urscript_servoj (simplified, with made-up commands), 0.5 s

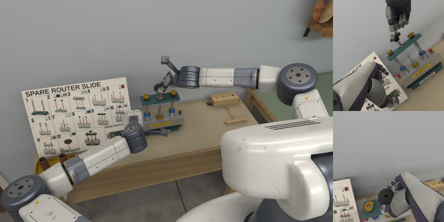R joints 105 17 -113 78 -120 48 -58, 737 -2 263, 29 53 -80, 87 -49 0, 30, tips 15 15 125, 15 74 125, 7 45 63, -10 42 56, -22 42 51. L joints 68 43 -81 112 13 -65 76, 628 123 167, 43 -4 -90, -90 9 -43, 46, tips 15 -5 125, 15 -88 125, 6 -43 74, -10 -40 66, -21 -39 59. Torso joints 682. Base. Camera -32 203 890, 69 -21 -70, -26 -97 4
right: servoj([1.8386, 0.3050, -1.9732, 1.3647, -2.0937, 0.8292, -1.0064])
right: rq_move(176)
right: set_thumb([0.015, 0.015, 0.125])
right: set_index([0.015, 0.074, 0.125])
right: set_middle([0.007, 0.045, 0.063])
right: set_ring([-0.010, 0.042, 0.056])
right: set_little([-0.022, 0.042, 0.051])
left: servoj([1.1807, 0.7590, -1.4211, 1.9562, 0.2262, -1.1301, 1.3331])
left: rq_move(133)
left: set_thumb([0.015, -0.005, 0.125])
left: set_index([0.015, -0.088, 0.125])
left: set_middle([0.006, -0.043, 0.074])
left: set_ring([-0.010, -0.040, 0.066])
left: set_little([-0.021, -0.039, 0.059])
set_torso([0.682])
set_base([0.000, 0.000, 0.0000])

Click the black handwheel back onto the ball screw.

right: servoj([1.8269, 0.3000, -1.9770, 1.3618, -2.1150, 0.8302, -0.9841])
right: rq_move(212)
right: set_thumb([0.015, 0.014, 0.125])
right: set_index([0.015, 0.073, 0.125])
right: set_ring([-0.011, 0.042, 0.056])
right: set_little([-0.021, 0.042, 0.050])
left: servoj([1.1807, 0.7587, -1.4211, 1.9549, 0.2266, -1.1290, 1.3328])
left: set_thumb([0.015, -0.005, 0.124])
left: set_middle([0.006, -0.044, 0.074])
set_base([0.000, 0.000, -0.0002])
